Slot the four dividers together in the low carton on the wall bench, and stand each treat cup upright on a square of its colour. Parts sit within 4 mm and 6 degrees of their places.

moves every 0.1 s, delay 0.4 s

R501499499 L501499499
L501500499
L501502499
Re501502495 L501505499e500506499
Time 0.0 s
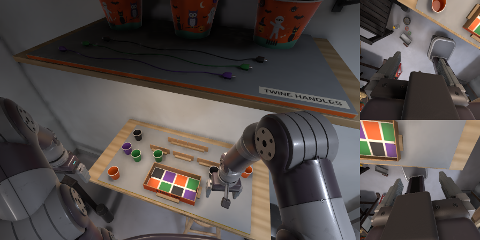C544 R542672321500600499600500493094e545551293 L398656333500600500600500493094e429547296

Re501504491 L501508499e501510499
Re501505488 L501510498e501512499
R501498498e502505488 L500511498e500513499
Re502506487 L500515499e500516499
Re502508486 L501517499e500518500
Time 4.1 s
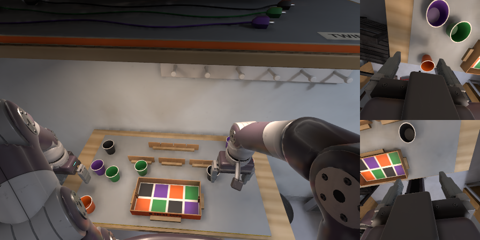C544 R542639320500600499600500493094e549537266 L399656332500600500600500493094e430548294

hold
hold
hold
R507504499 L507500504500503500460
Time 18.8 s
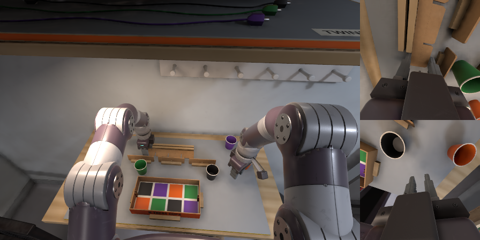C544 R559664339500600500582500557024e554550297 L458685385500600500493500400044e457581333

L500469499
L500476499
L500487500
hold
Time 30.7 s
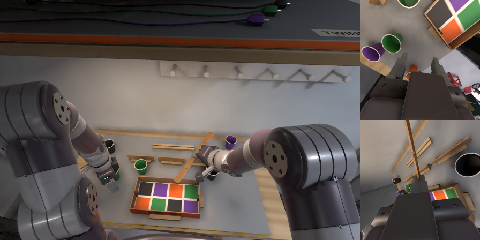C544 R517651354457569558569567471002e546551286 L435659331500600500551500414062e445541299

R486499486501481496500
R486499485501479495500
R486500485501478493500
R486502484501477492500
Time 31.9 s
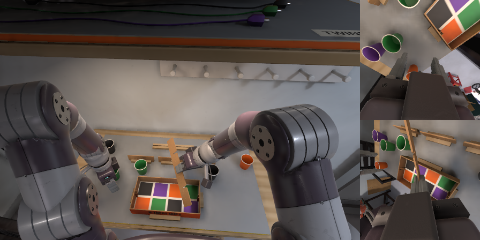C544 R500652337446584511578544545002e541546292 L435659331500600500552500414062e445541299

R491510488506476487500
R492510489506477487500
R493510490506478487500
R493510491506479488500
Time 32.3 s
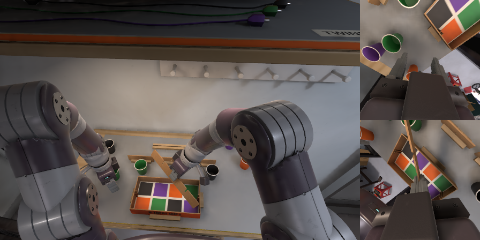C544 R495656332461592498561528574002e534547294 L435659331500600500552500414062e445541299

R493511492506480489500
R494511492505482490500
R495512493504484490500
R496512495504486492500
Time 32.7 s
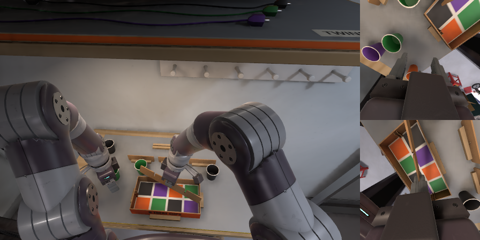C544 R491661328481598496536511593002e526548294 L435659331500600500552500414062e445541299

R498508497502492495500
R500503498501497498500
L501499499
hold
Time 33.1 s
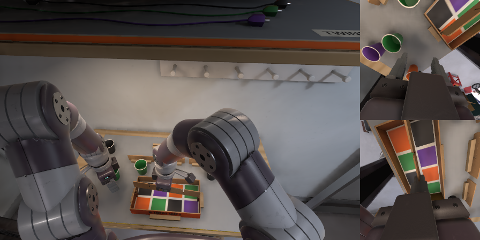C544 R488666325497600499512502599002e518552294 L435659331500600500552500414062e445541299

hold
R501499499
R502499499
R503499498
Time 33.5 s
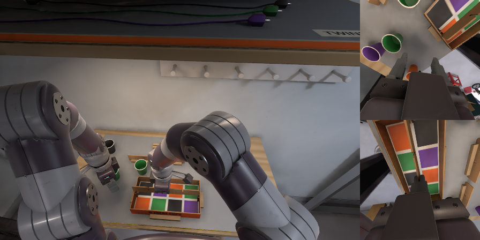C544 R487668324500600500507500600002e515553294 L435659331500600500551500414062e445541299

hold
hold
hold
R502502500
R503506501
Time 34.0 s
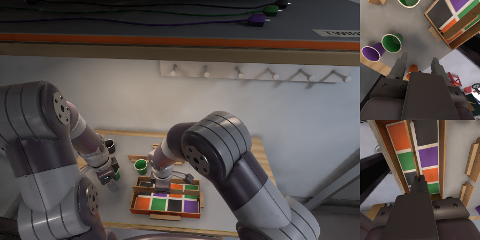C544 R488668324500600500507500600002e515553294 L435659331500600500552500414062e445541299

R502508500
R501509499
R501511499
R501513499
R501516499
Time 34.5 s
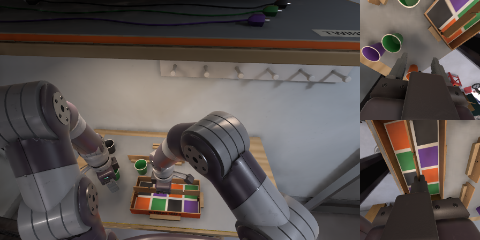C544 R488669325500600500507500600002e515554294 L435659331500600500552500414062e445541299

R501517499499500500500
R501515499
R501511499
hold
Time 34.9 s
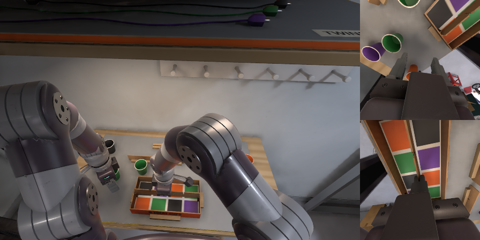C544 R488675325500600500507500600002e513557297 L435659331500600500552500414062e445541299

R501502498
hold
R501502498500500501500
hold
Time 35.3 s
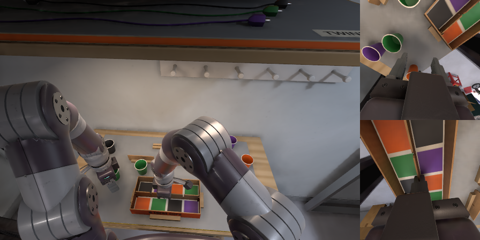C544 R488680325501600499507501600002e511562299 L435659331500600500552500414062e445541299

R501499499500500500500
hold
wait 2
R501499499500500500522 L493499502
L482499507
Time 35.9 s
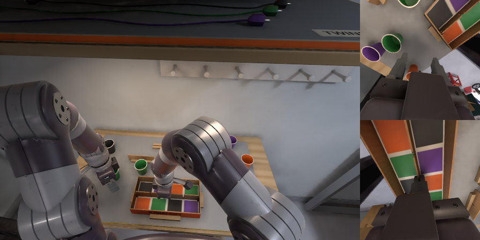C544 R488680325501600499507501600002e511561299 L435659331500600500552500414062e445541299

L468499514
R500498499 L458499518500499500500
R501492499500500501500 L463499516
R501484499500501501500 L475499511
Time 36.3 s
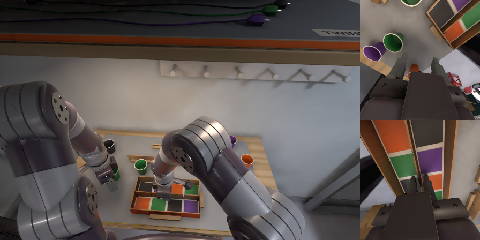C544 R488680325501600499507501600024e510561299 L432659332500600500552500414062e444541299

R502475500500504500500 L488498504
R502471503500508500500 L497498500
R501478506500516500500
R500487509500523500500
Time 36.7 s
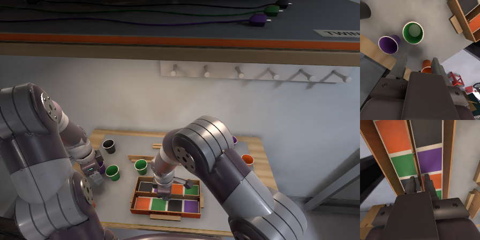C544 R489678324500600499507501600024e512560299 L418659339501600500552499415062e436545302

R499493512500528500500
R499495514500531500500
R500496515500533500500
R500497515501533500500 L501499499
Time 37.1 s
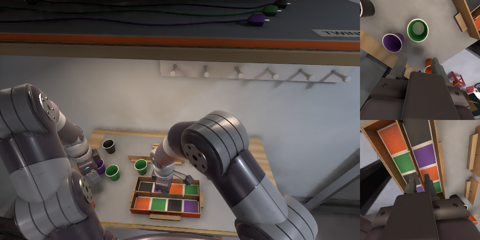C544 R488669327500600499524501597024e515555296 L415659340500600500552500415062e434545303

R500499515501533500500
R500499515500532500500
R500499515500532501500
R499499515501533501500
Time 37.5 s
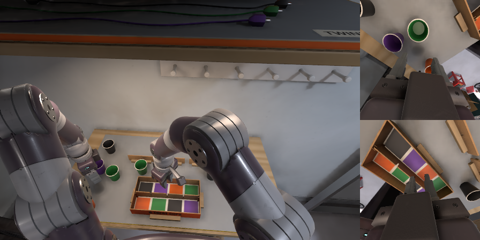C544 R488667333500600499565501576024e516555298 L415659339500600500552500415062e435545303

R499499515501533500500
R500499516500533500500
R500499515500533500500
R500499515501533500500
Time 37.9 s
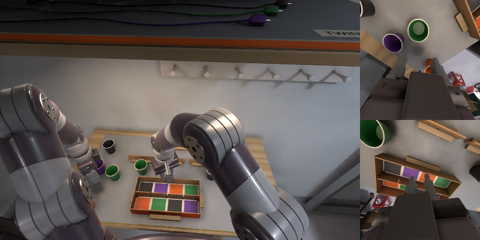C544 R488667340499600499593501537024e516557301 L415659339500600500552500415062e435545303

R500499515501533500500
R500499515500532501500
R500499515500532501500
R500499515501533500500
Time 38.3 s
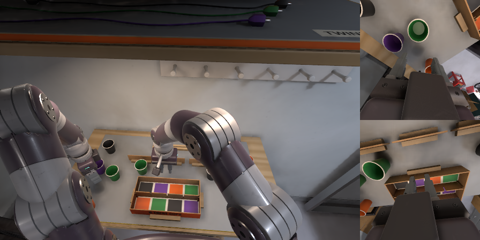C544 R487667347500600499599500488024e516560304 L415659339500600500552500415062e435545303

R499499515501533500500
R499499515500532500500
R500499516500532500500
R500499515501533500500
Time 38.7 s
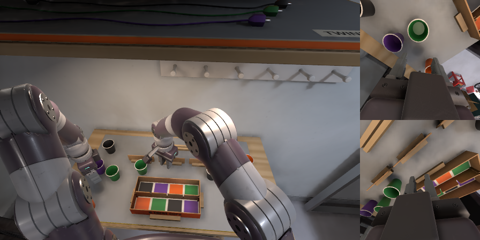C544 R487667354500600500582500443024e516564308 L415659339500600500552500415062e434545303

R500499515501533501500
R500500515501532501500
R500500513501528500500
R500501510501522500500
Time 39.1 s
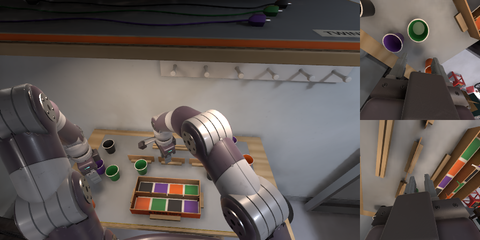C544 R486667361500600499547499412024e515568312 L415659339500600500552500415062e435545303

R500504505500514500500
R500506502500508500500
R501504500
R501501499501501501500
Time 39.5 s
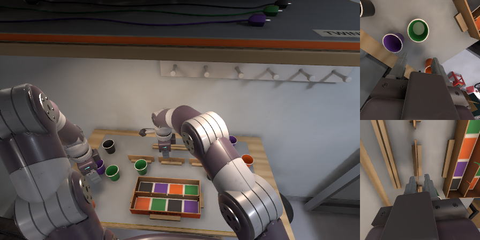C544 R486667367500600500504500400024e515572315 L415659339500600500552500415062e435545303

hold
R501499499500500500500
hold
hold
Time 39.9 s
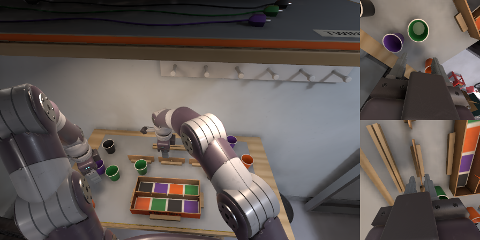C544 R486669368500600500493500400024e515575316 L415659339500600500552500415062e435545303

hold
hold
L502499499
hold
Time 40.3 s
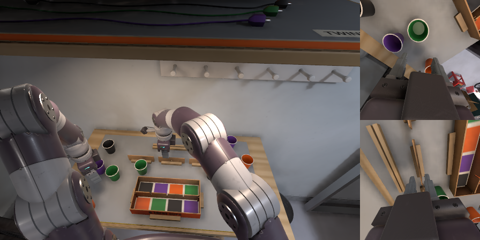C544 R486669368500600500493500400024e515575317 L415659339500600500552500415062e435545303

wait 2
R502508499
R503518499
R503525499
R502527500
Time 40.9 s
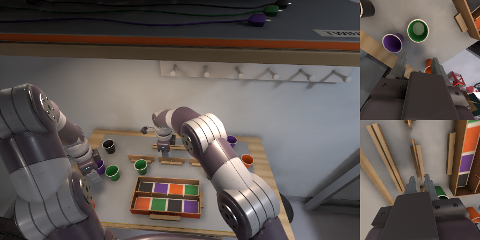C544 R486669368500600500493500400024e515575317 L416659339500600500552500415062e435545303

R501520500
R501510499
hold
hold
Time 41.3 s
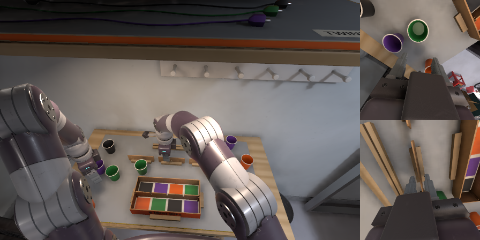C544 R487677368500600499493500400024e514578318 L416659339500600500552500415062e435545303

hold
R500499499500500500476
hold
hold
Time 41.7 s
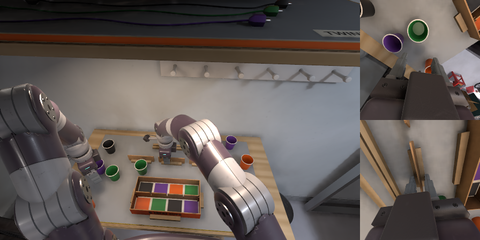C544 R487682368500600500493500400024e514582319 L416659339500600500552500415062e435545303

R501499499
hold
hold
R501491499 L507500505500503500496
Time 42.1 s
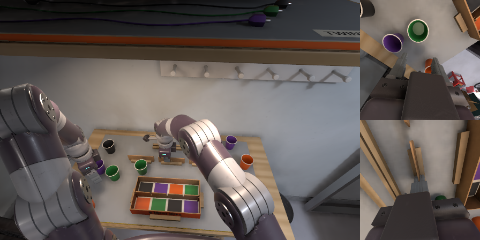C544 R487682368500600500493500400002e514582319 L416659339500600500552500415062e435545303

R502482498501499501500 L515502513500508500500
R504472492501493501500 L526505524500514500496
R507466484500485500500 L535508534500519500500
R510468476499477499500 L541509540501522500496
R512476469499472499500 L543510543501524500500
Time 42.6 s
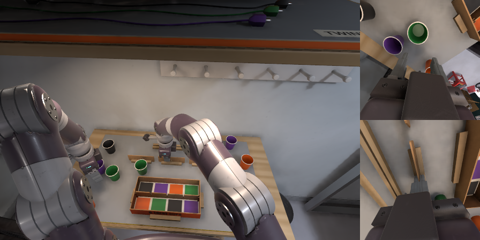C544 R487680368500600500493500400002e514581319 L418660341500600500550500413058e435546303

R514484465499469499500 L542510542501524500496
R515489463499468500500 L539509539501522499500
R515494461499468500500 L530507529501516499496
R515497460500468499500 L520504519501510499500
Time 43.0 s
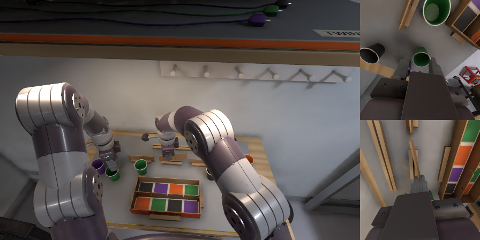C544 R489667361499600501519501402002e517569313 L432663356500600499523499403050e442550313

R515498460500468499500 L510501509501505500496
R515499460499468500500 L503499502501502500500
R516501461499468500500 L501499500501500500496
R516502462499469499500
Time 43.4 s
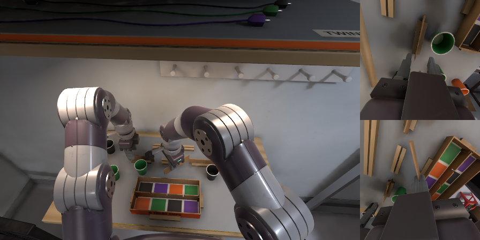C544 R495663345499600501561501420002e520557303 L446667370500600499495499400042e450559322

R515505463499470499500 L501499499500500500496
R512508467499472500500
R508510477500479500500 L500499499501500500496
R505510488500488500500
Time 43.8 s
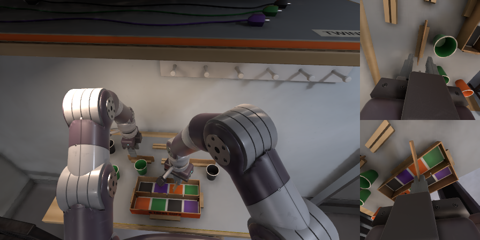C544 R501663330499600501590501456002e524550295 L448668372500600500493500400034e451560324

R502506495499495500500 L501499500500500500500
L501499500
hold
R501499499501500500500
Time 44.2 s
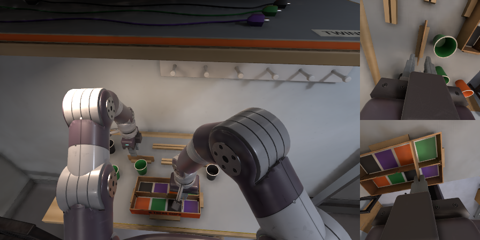C544 R505667318499600500600501490002e525548290 L448668372500600500493500400026e451560324

L501498499500500500497
hold
L500499499
hold
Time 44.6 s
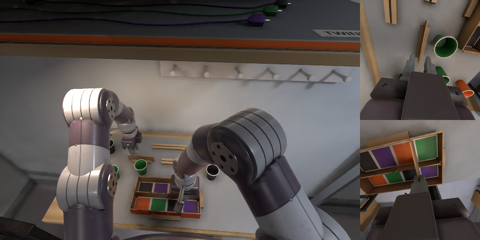C544 R505668317499600500600501493002e525549290 L448668372500600500493500400026e451560324

R500500499
hold
L501499499
hold
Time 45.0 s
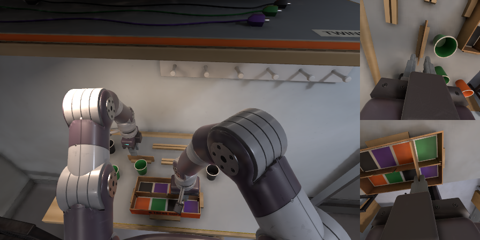C544 R506668318499600500600501493002e525549290 L448667372500600500493500400023e451560324

hold
R499502500 L501508499
R498505500 L500518499
R498507500 L500526499
R499508500 L500527499
R500511499 L501520499
R501513499e492508512 L501509499501500500477e500507504
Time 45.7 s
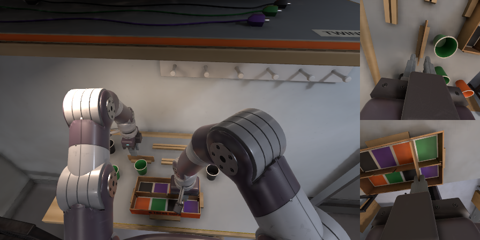C544 R505669318499600500600501493002e524549291 L448669372500600500493500400023e451561325

R501516499 L501502499
R501518499499500499500
R501516499
R500512499
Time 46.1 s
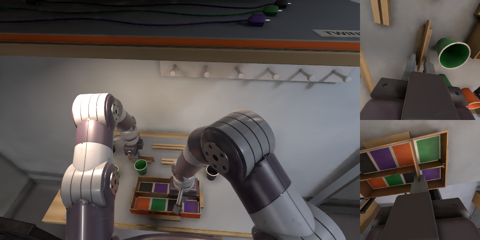C544 R505672318499600500600501493002e523552293 L448680372500600499493499400023e451568329

R500506499
hold
R501502499
hold
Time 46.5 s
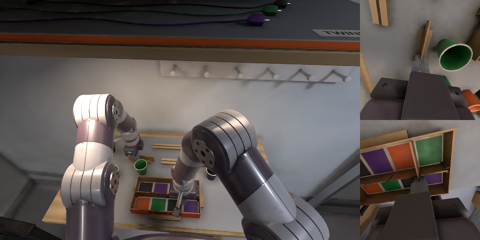C544 R505679318500600499600500493002e519556298 L448680372500600500493500400002e451568330

hold
R500499499500500500500
hold
hold
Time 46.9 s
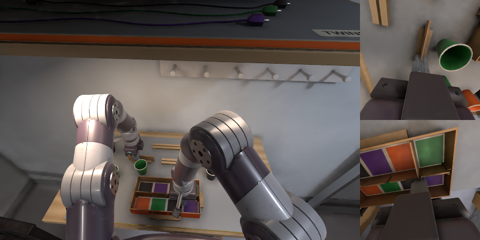C544 R505680318500600500600500493002e518557298 L448680372500600500493500400002e451568330

hold
R501500499500500500522
hold
hold
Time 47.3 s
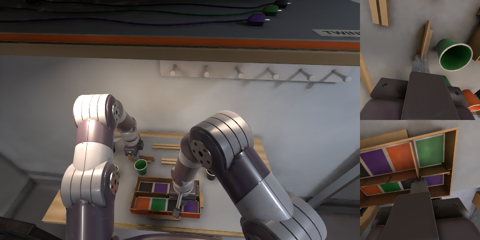C544 R504680318500600500600500493002e518557298 L448680372500600500493500400002e451568330

hold
hold
L501494499
L501486499
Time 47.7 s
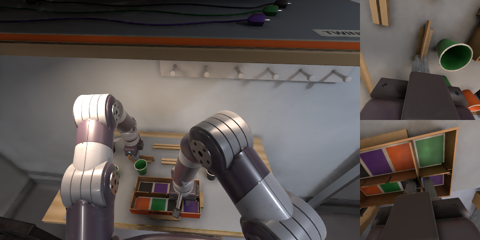C544 R505680318500600500600500493024e518557298 L448680372500600500493500400002e451568329

R501494499 L501473498
R501487499 L502461496500498500500
R502476499 L505462488500490500500
R502466501500502500500 L510472477499480500500
R505469509500510500500 L514484469499473500500
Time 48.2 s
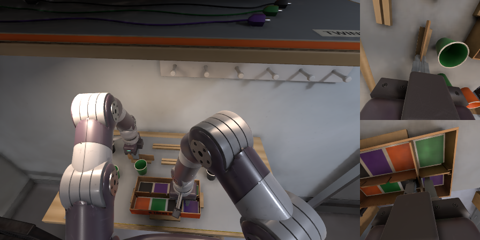C544 R505680318500600500600500493024e518557298 L448677372500600500492500400002e451566328

R509480519500520500500 L516492465499470500500
R511491528500527500500 L517497464499469500500
R512496532500530500500 L517499463499469500500
R513498533500531500500 L517500463500469500500
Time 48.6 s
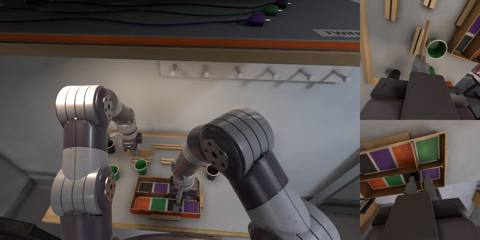C544 R505669319500600500600500490024e523551293 L451663366500600501512501401002e453555320

R514499533501531500500 L516499462500469500500
R514500533501531500500 L516499462499469500500
R513499533501532500500 L517500462499468500500
R513499534501532499500 L517500463500468500500
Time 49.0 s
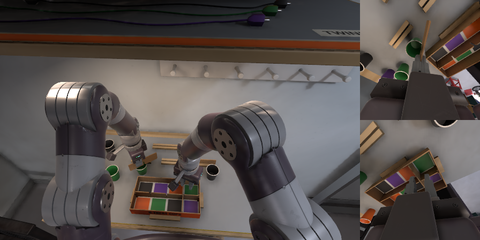C544 R510666331500600499588500452024e527549296 L457662351500600501555501416002e456548311

R514500534501531499500 L516499463500469500500
R513500534501531500500 L515501466499471500500e508496483
R513499533501531500500 L513504469499475499500
R512500531501529500500 L509509479499482499500
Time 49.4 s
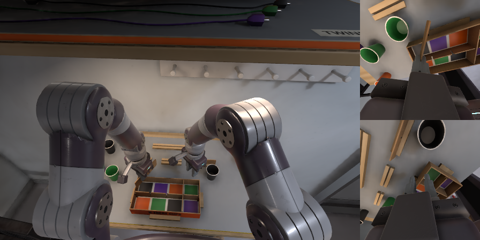C544 R515666345499600499557500418024e530553303 L464662336499600501587501450002e460543304

R510501526501525500500 L505512489500490500500
R506506518501516500500 L502510496
R503511508501508500500
R501509501501503500500
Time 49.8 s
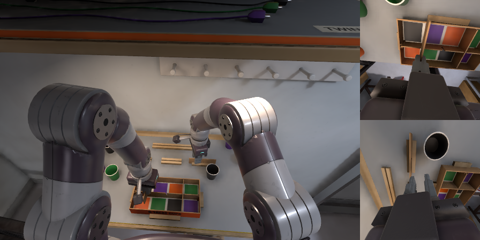C544 R521665360500600499515499401024e533558311 L470662322499600501599501487002e463540297

hold
L500500499
L500500499
hold
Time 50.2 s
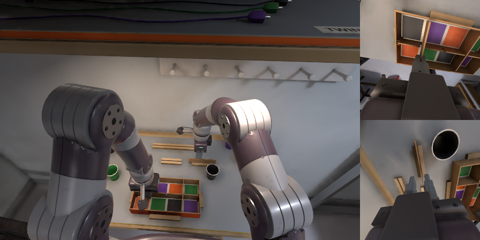C544 R523668366500600500494500400024e535563315 L470666321499600500600501493002e465542299

hold
hold
L499500499
hold
hold
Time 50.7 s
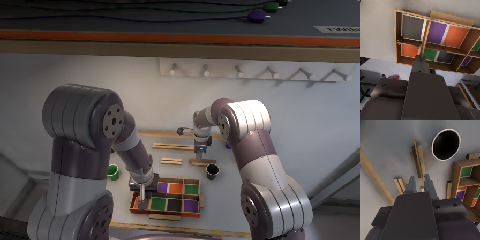C544 R523669366500600500493500400024e535563316 L470666321499600500600501492002e465542299

R500508498 L501502500
R500517497 L501505501
R500524498 L500507500
R500526499 L500508500
R500520499500500500500e499510507 L500510499e501509507
